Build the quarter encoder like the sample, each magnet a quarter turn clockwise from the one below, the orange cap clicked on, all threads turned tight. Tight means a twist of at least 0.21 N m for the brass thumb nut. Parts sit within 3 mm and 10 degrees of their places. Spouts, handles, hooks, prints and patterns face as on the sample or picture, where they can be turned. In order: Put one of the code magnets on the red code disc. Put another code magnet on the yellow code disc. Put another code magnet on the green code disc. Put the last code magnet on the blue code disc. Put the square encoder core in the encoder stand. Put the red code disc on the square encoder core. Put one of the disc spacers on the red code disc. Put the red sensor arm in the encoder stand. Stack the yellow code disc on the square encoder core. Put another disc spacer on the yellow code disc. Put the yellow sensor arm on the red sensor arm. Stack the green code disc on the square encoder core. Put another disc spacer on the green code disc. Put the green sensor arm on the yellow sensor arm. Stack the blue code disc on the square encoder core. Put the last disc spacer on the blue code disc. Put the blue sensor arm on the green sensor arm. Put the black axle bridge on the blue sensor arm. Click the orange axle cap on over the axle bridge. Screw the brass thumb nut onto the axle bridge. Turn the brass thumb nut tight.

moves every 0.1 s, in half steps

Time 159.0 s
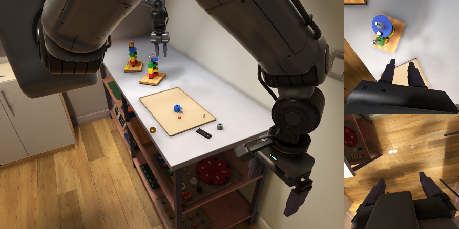C534 R552609332500600500543500410094e500492305 L483624578501600506598500481036e417528555

L555528412505534498500e538500492
L553530412503534497500
L555530412503534497500
L553530412505534498500
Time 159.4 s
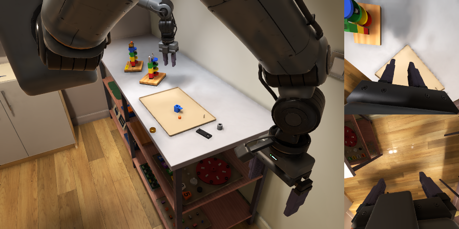C534 R552609332500600500543500410094e501491304 L496631558504600509590500456036e427529552

L555526412503534497500
L555526412503532497500
L555528412503532497500e562510469
L554528410503534497500e564508466
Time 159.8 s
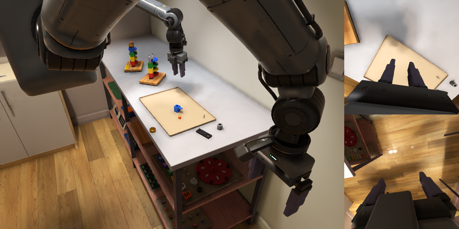C534 R552609332500600500543500410094e501491304 L508637538509599510575500434036e440532547

L553528412504534495500e560512464
L555528412502534494500
L555528412502534494500
L555526412504534495500
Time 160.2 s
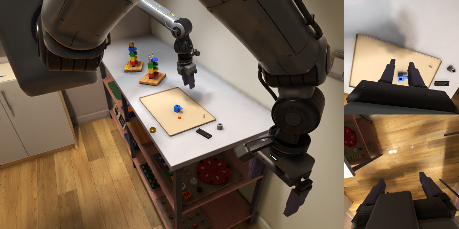C534 R552609332500600500543500410094e501491304 L520643519515598510555500417036e453535538

L554528410504534495500
L556528411502532496500
L554528410500532496500e550518441
L554526410500534494500e550518436
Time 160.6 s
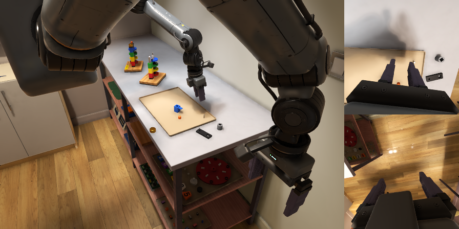C534 R552609332500600500543500410094e501491304 L533650498520598507532500405036e466540525

L553528412502534494500e545522432
L556528411500534494500e542526429
L554526410500534494500
L550526415500532494500
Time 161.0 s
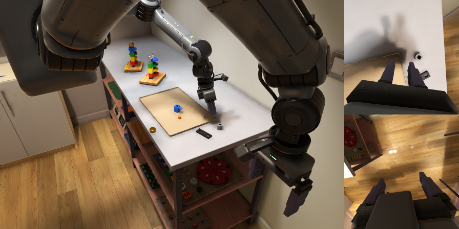C534 R552609332500600500543500410094e501491304 L545656479525597502506500400036e475545509

L541520430500524496500
L530512454499516497500
L514506477501510498500
hold
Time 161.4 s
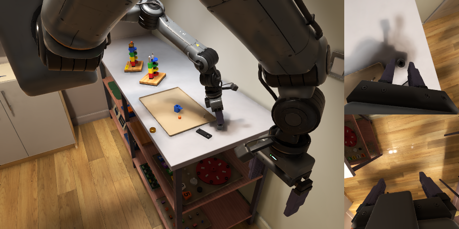C534 R552609332500600500543500410094e501491304 L552659467527596498492500400036e479549498

hold
hold
L502520501
L501540503498498499500e492540493
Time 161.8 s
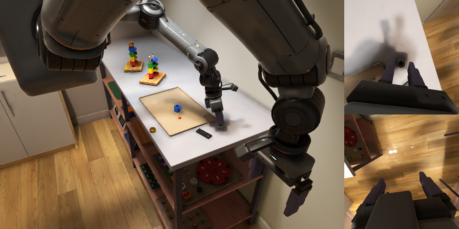C534 R552609332500600500543500410094e501491304 L552661468527596498492500400036e479551498

L498544499e490544492
L499534502500500500500
L501518498
L500506500
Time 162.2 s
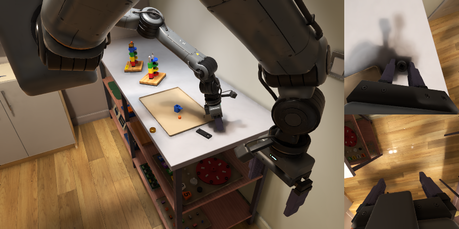C534 R552609332500600500543500410094e501491304 L552668467527596497492500400036e478558495

hold
L499500502500500500464
hold
hold
